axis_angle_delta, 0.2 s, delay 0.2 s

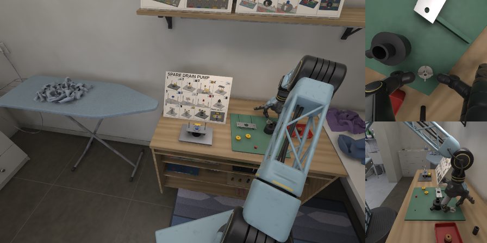R 670 -570 825, 0 0 -100, 100 9 0, 46, tips 0 -36 158, 30 123 159, 0 33 160, -30 125 157. Camera 19 183 1639, 68 -17 -71, -24 -97 0

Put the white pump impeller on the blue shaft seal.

position: 0.0 0.0 -0.3; rotation: -0.64 -0.76 0.14 0.1; gripper: 4.3; thumb: 0.0 0.2 0.0; index: 0.0 0.2 -0.2; middle: 0.0 -0.4 0.0; ring: 0.0 0.1 0.0
